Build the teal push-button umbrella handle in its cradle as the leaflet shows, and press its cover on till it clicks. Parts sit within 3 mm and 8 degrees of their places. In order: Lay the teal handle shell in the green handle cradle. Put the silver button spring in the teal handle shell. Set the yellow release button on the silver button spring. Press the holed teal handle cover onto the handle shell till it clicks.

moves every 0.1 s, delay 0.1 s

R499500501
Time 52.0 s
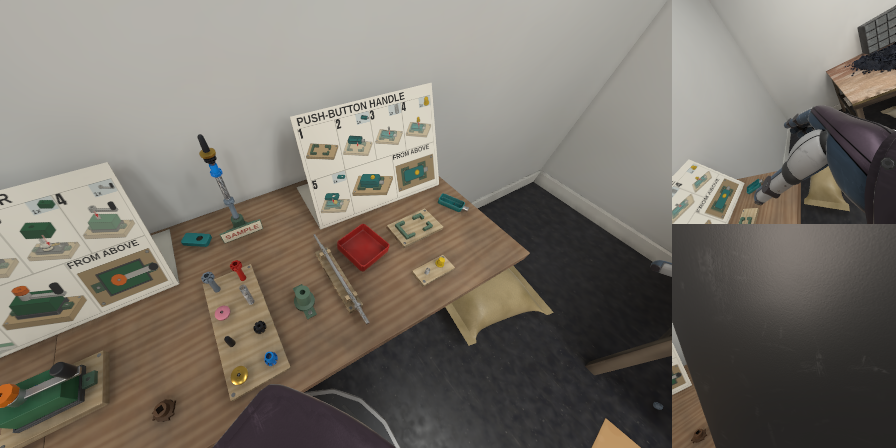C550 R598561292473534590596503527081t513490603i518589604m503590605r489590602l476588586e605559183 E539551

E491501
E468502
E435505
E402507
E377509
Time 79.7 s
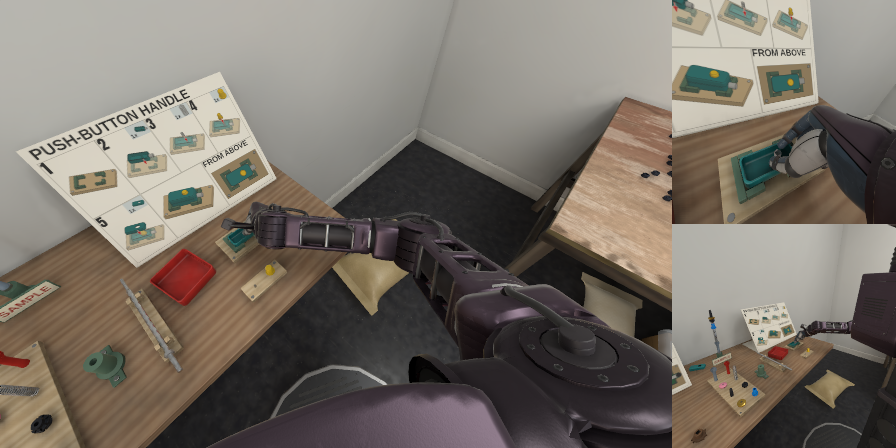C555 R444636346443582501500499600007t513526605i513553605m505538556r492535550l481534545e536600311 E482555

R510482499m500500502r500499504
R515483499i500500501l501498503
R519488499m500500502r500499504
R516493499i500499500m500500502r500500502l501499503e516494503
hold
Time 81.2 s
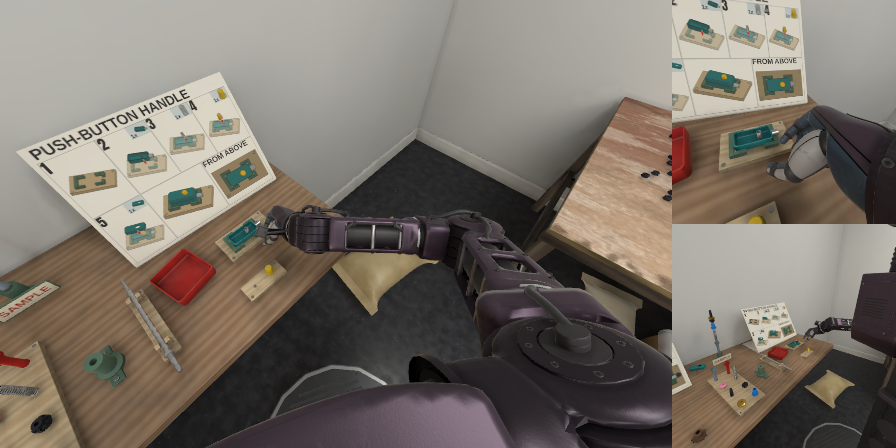C555 R461629334441580492486499599018t512518605i513561605m505537562r492534556l482533550e556597310 E482555

R518506474499490502500e528495491
R515507478499491501500e523497491
R512507483499493501500e518497492
R508505487500495501500
R505503492500497501500
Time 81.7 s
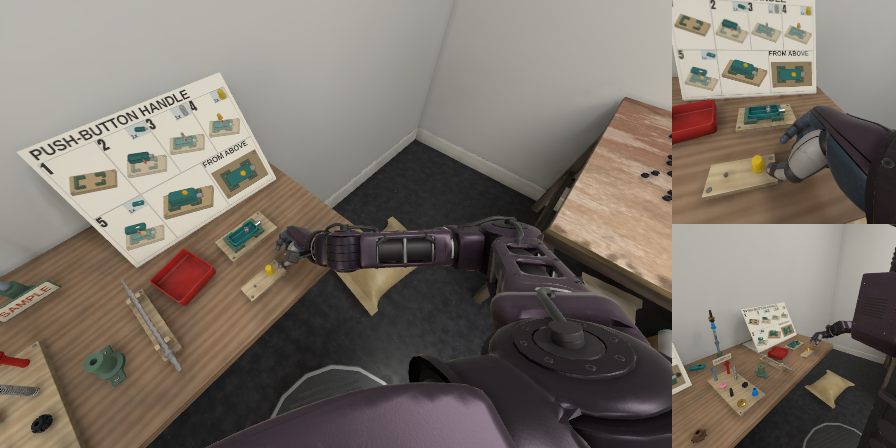C555 R469632323441579482471500596018t512518605i513561605m505536562r492534556l482533550e569595306 E482555

hold
hold
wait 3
R499501500
hold
hold
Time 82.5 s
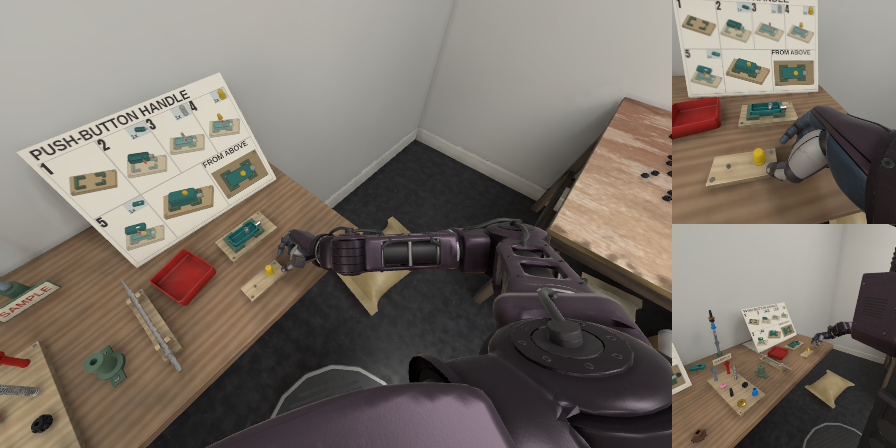C555 R470633322441578481470500595018t512518605i513561605m505536562r492534556l482533550e571594305 E482555

hold
R490502497
R481505495
R479509495
R484513496
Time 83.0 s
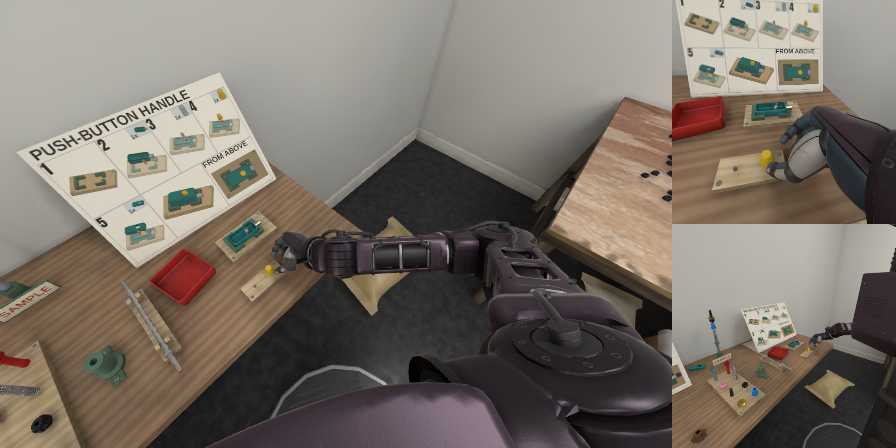C555 R466634321441578481469500595018t512518605i513561605m505536562r492534556l482533550e567597305 E482555

R491513497
R495511498
hold
R499502499
hold
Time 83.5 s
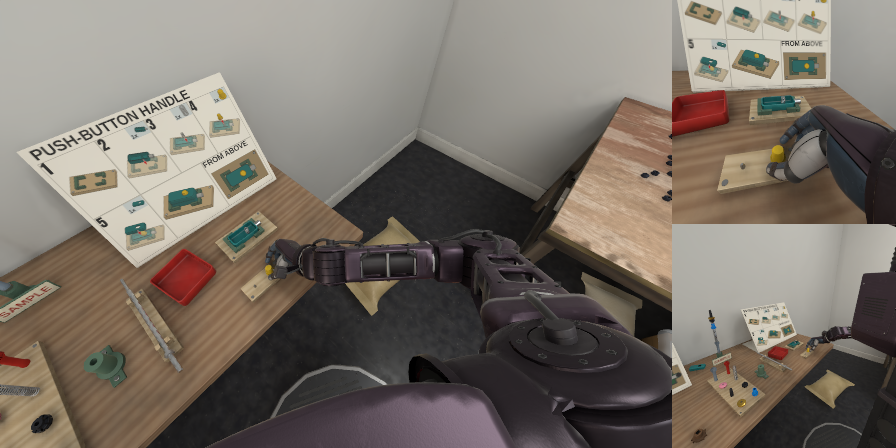C555 R462639320441578481469500595018t512518605i513561605m505536562r492534556l482533550e563601304 E482555

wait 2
Rt500507500i499495500
hold
Rt500507500i500494500
Rt500505500i501494500
Rt500505500i501494500
Rt500505500i501494500
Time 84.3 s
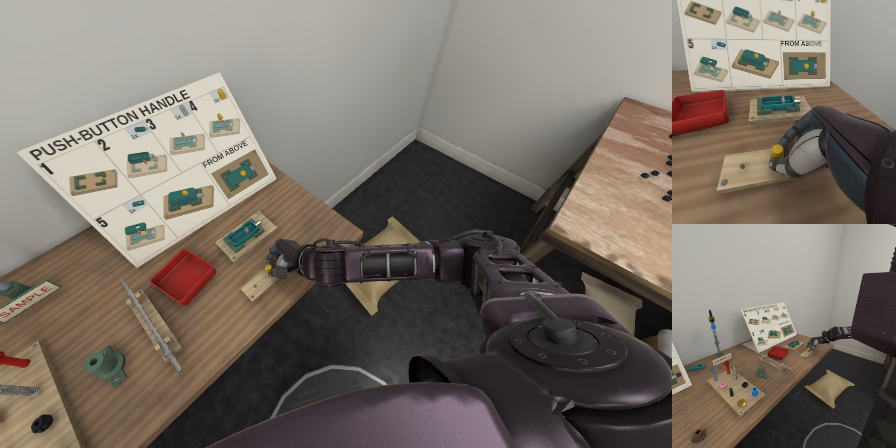C555 R462639320441578481470500595007t512526605i513554606m505536562r492534556l482533550e563601304 E482555

Rt500503499i500497499
Rt501507497i501493497m500500499r500500499l500500499
Rt501510496i501490496m500500497r500500497l501500498
hold
Rm500500497l501500498
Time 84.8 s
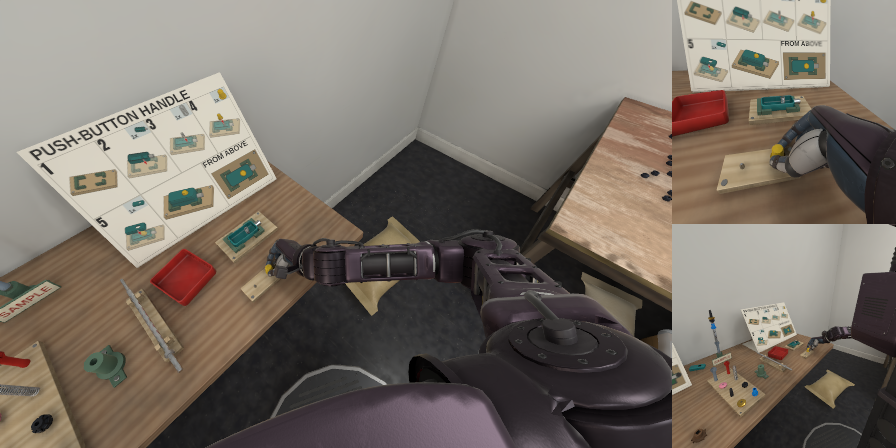C555 R462639320441578481470500595004t513527604i513551605m506537561r492534554l482533549e563601304 E482555

Rm500500497r500500498l500500498
Rr500500498l500500498
hold
Rm500500497r500500498l500501498
hold
R499497499
R499493499m500501498r500501498l500501499
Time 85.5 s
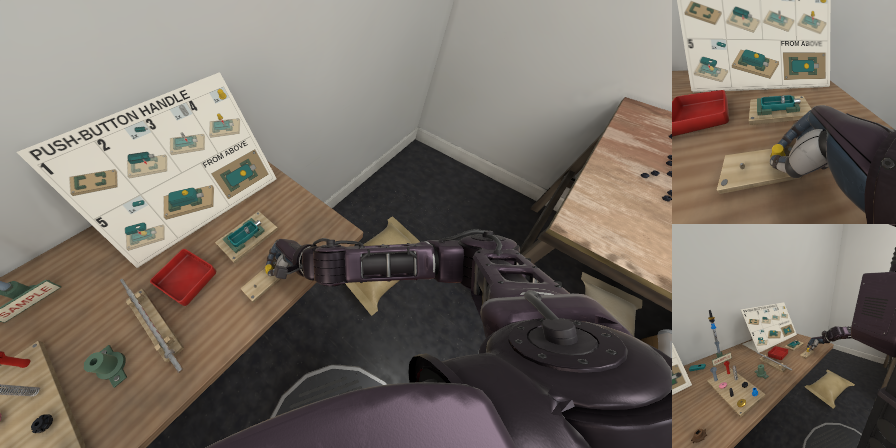C555 R462639320441578481470500595004t513528604i513551605m506537555r492533550l482534545e563601304 E482555

R499487500
R498483501e500490509
R493481509
R486480520m500500499r500501499l500501499
R479482530
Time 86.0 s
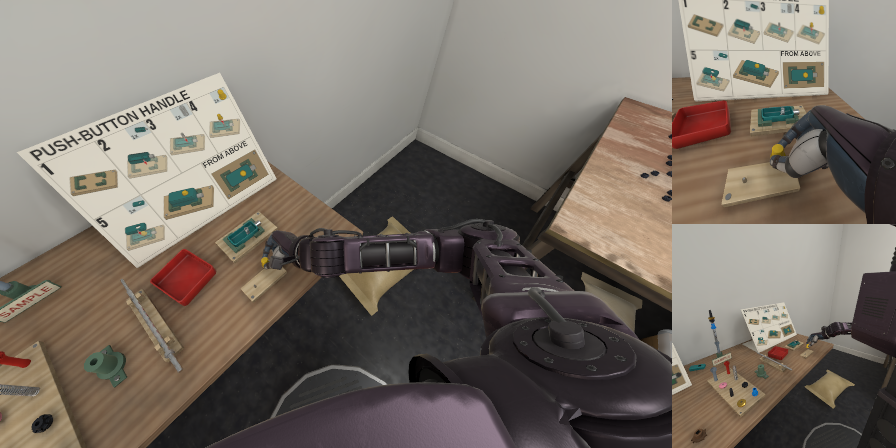C555 R460632322441578482470499595004t513528604i513551605m506538553r492534548l482534544e562598307 E482555

R476485535
R475493535
R477501532
R481507527e479495509
R484509522e482496507
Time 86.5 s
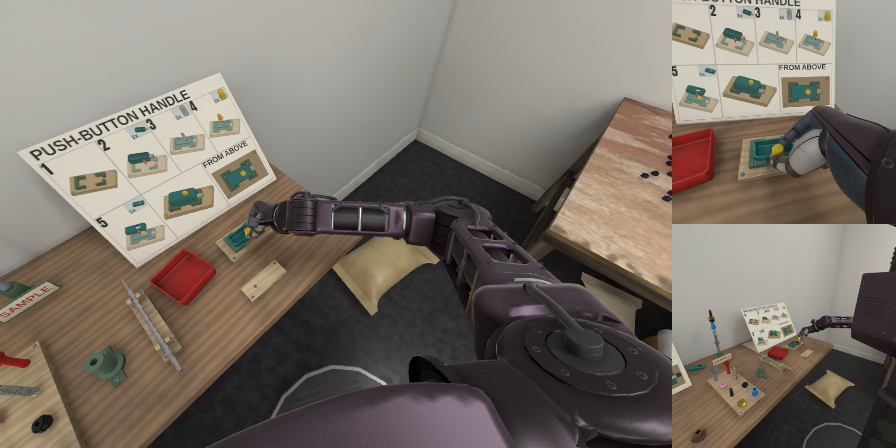C555 R449628339441578481469500595004t513528604i513551605m506538552r492535547l482535543e550593315 E482555

R488509517e485498504
R491507513
R494504506
R498501501501500500500
hold
